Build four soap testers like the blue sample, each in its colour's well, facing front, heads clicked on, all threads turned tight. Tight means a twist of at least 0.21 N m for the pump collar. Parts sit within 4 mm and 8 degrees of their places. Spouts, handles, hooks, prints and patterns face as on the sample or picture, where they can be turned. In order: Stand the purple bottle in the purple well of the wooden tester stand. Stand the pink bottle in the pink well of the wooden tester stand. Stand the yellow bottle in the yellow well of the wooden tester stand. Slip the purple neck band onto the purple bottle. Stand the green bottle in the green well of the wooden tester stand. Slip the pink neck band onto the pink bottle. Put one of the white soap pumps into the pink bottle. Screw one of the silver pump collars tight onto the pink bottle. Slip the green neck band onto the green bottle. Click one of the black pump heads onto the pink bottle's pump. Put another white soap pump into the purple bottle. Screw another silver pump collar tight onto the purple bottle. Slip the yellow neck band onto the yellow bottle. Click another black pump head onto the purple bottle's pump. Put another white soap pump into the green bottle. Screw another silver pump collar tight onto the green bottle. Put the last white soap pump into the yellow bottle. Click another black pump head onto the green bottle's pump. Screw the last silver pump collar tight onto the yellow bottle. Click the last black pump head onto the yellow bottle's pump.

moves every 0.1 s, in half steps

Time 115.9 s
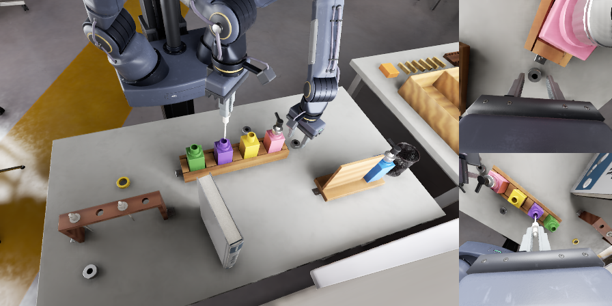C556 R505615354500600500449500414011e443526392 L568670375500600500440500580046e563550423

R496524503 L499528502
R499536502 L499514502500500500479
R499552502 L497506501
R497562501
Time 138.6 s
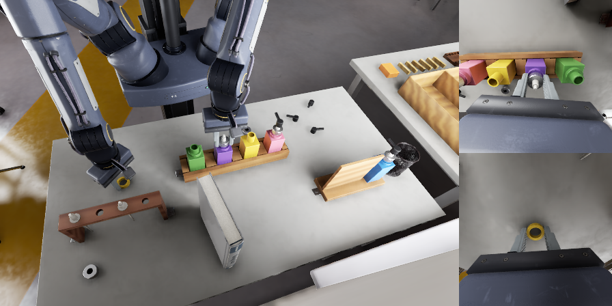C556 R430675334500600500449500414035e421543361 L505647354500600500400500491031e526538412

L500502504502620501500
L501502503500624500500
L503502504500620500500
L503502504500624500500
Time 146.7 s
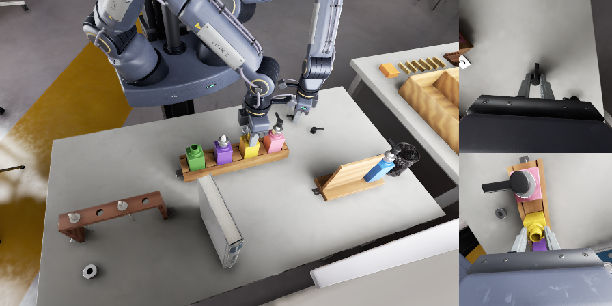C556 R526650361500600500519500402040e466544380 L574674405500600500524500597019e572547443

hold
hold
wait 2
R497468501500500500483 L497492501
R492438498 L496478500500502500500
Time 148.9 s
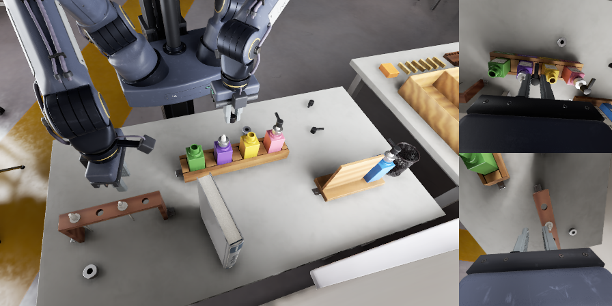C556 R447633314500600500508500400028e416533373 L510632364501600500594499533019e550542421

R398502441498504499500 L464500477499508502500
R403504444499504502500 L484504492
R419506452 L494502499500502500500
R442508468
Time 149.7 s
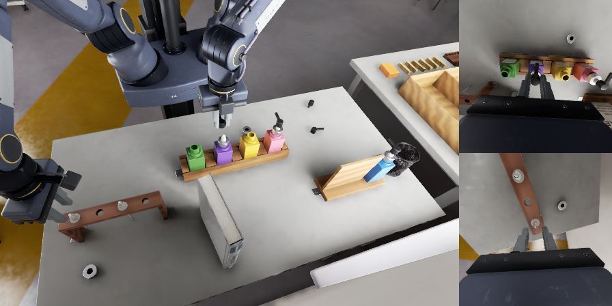C556 R418636297500600500506500400028e408540366 L503632359500600501596500527019e548544416

hold
R501498503
hold
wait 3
R504498505 L503500504
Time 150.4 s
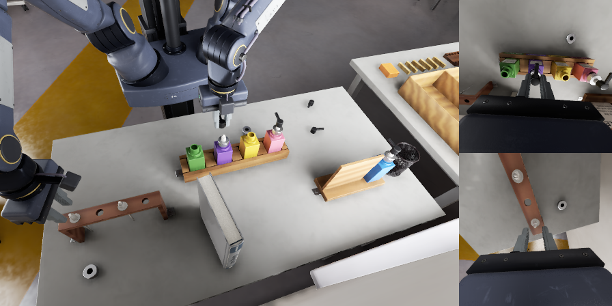C556 R418636297500600500505500400028e408540366 L503632359500600501596500527019e548544416

L504500505
hold
L501498503
R501498503
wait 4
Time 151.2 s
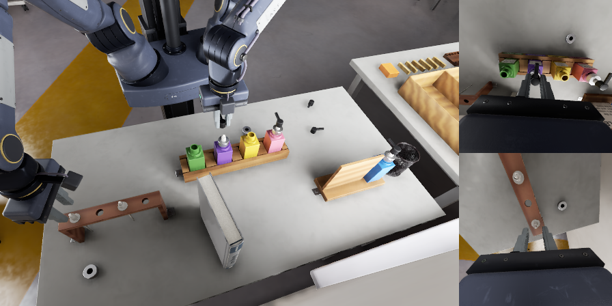C556 R419636297500600500505500400028e408540366 L504632359500600501596500527019e548544417

L505504485
L510510471
L507516477
L504516493497498501500
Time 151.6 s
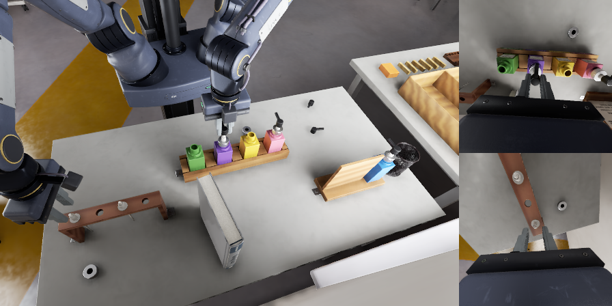C556 R419636297500600500505500400028e409540366 L505635355500600501596500527019e548546413

L502512501
L501506503
L501504503
L501504503
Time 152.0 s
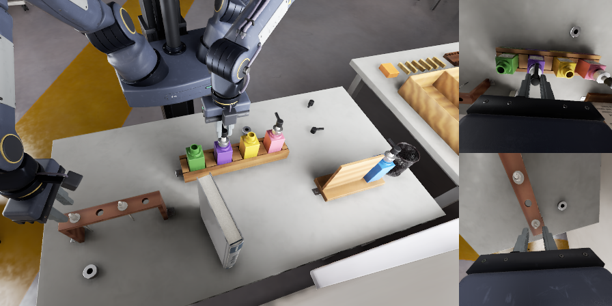C556 R419636297500600500505500400028e408540366 L505637355500600500596500528019e548547413

hold
L501502503
L501506503
L500508504
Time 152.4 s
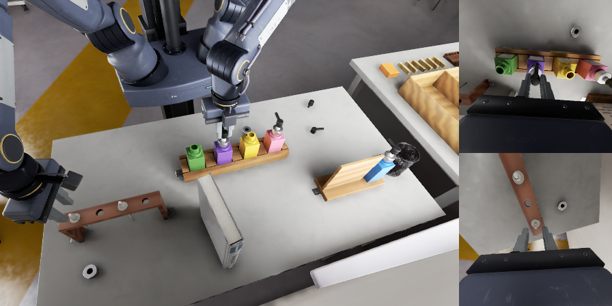C556 R419636297500600500505500400028e408540366 L505638355500600500596500528019e548547412

hold
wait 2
L499498502500500500511
hold
hold
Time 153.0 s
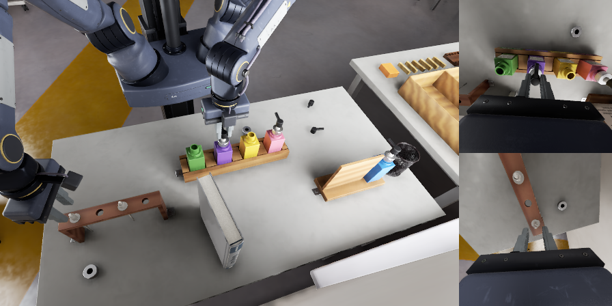C556 R419636297500600500505500400028e408540366 L505638355500600500596500528020e548547412

hold
hold
hold
R501504503 L501492503
R501518503 L501480503
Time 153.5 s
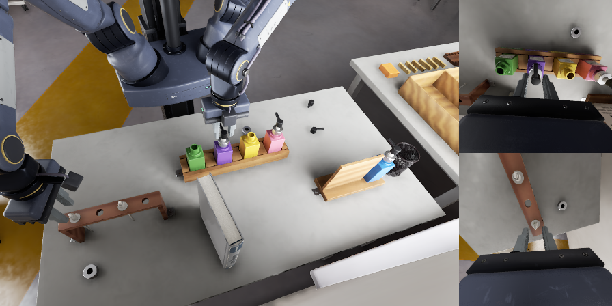C556 R419637297500600500505500400028e409540366 L505637355500600500596500528030e548547412

R501530503 L501474503
R501536503 L502478501
R501534503 L502486501
R501522503 L501494503
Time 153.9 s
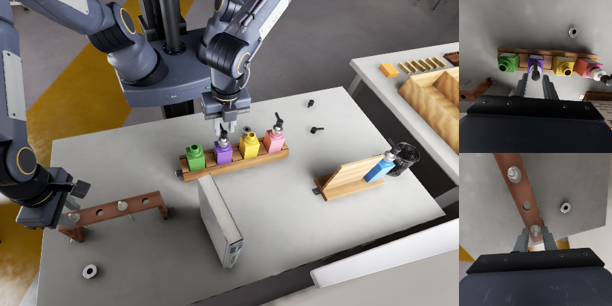C556 R419645297500600500505500400028e409543363 L505633355500600500596500528030e548546414

R501508503
R501502503
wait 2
R501498503500500500478
hold
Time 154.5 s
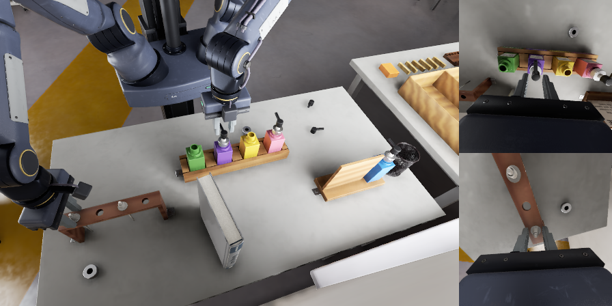C556 R419646297500600500505500400028e409544362 L505633355500600500596500528030e548546414

L501498503
hold
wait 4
L501498503500500500478
hold
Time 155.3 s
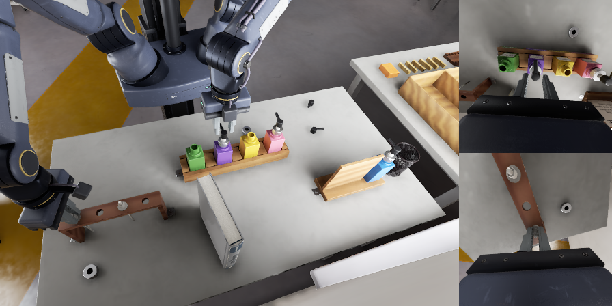C556 R419646297500600500505500400011e409544362 L505633355500600500596500528030e548546414

hold
L501500503
hold
hold
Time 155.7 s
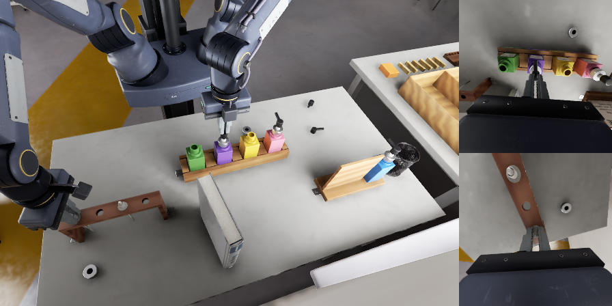C556 R419646297500600500505500400011e409544362 L505633355500600500596500528005e548546414

L501504503
L501512503
L501516503
L501516503
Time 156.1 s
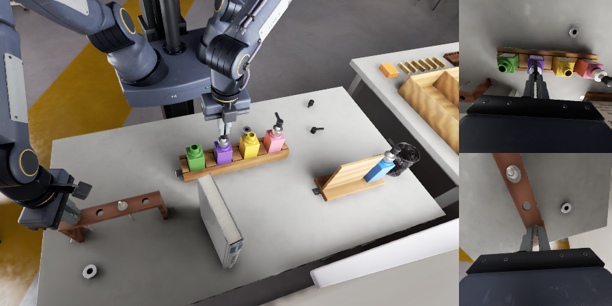C556 R419646297500600500505500400011e409544362 L505634355500600500596500528005e548546414

L501522503
L501528503
L503532504
R500498500 L503538504
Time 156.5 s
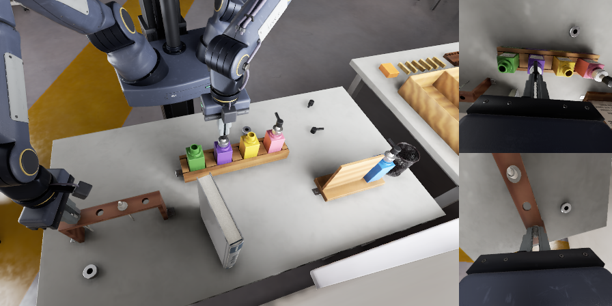C556 R419646297500600500505500400011e409544362 L505635355500600499596500528005e548546413

L503538504
L503540504
L502500501500500500500
hold
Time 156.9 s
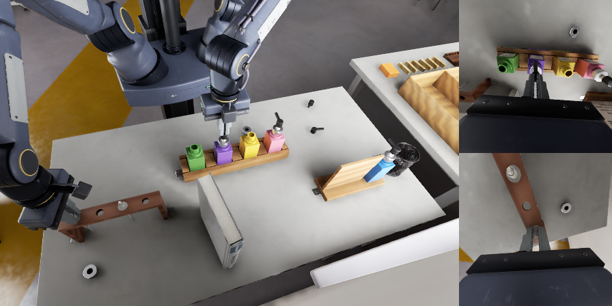C556 R419646297500600500505500400011e409544362 L505635355500600500596500528005e547546413

R501498503
hold
hold
L499504506
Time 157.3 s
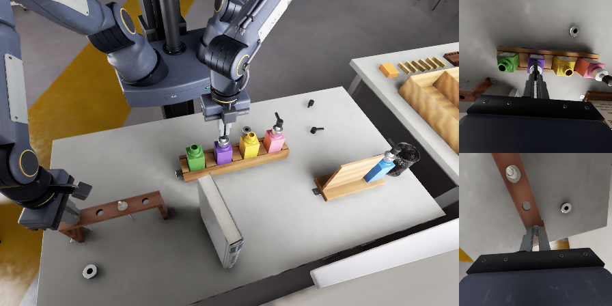C556 R419646297500600500505500400011e409544362 L505635354500600499596500528005e547546413

L501506507502500501500
L501500507
L501494507502502501524
L500494504
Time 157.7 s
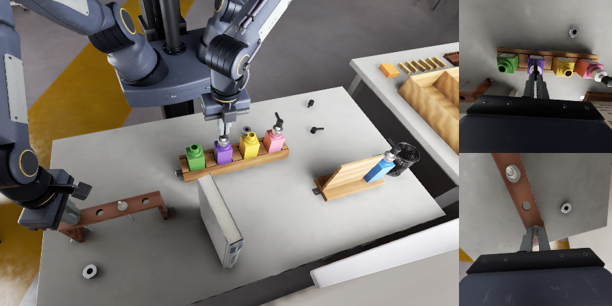C556 R419646297500600500505500400011e409544362 L505634355500600500596500528005e548546414

hold
hold
hold
hold
L501500503
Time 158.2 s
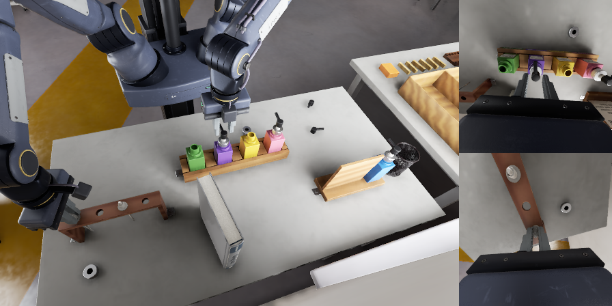C556 R419646297500600500505500400011e409544362 L505634355500600500596500527029e548546414

L501512503
L501526503
L501524503
L501514503
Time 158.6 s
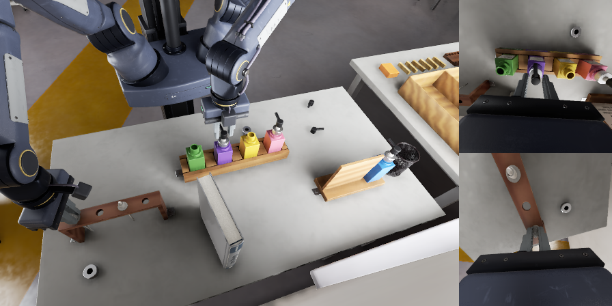C556 R419646297500600500505500400011e409544362 L505638355500600500596500527029e548547412

L501504503
hold
L501498503498500499478
hold
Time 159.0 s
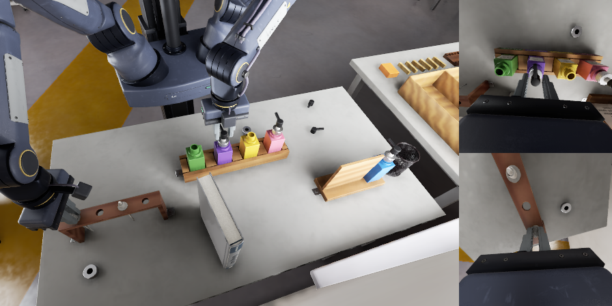C556 R419646297500600500505500400011e409544362 L505639355500600500596500527029e548547412

hold
hold
hold
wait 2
L501492503
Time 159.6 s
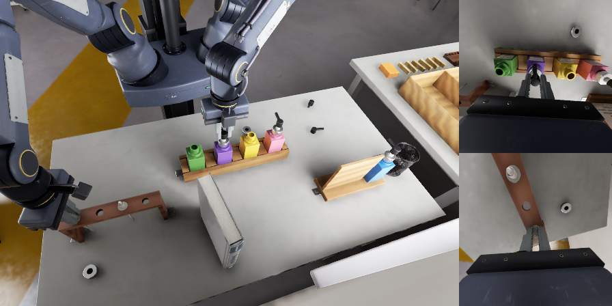C556 R419646297500600500505500400011e409544362 L505639355500600500596500527019e548547412

L501486503
L501482503
L501484503
L501490503
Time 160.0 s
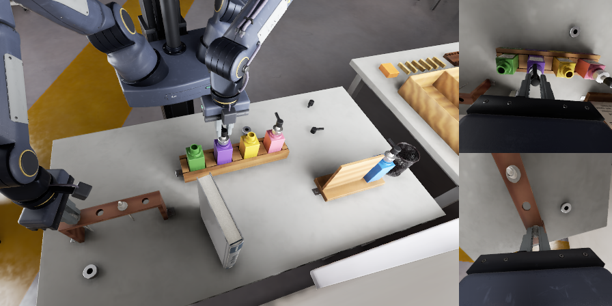C556 R419646297500600500505500400011e409544362 L505636355500600500596500527019e548546413

hold
hold
L501506503
L501514503
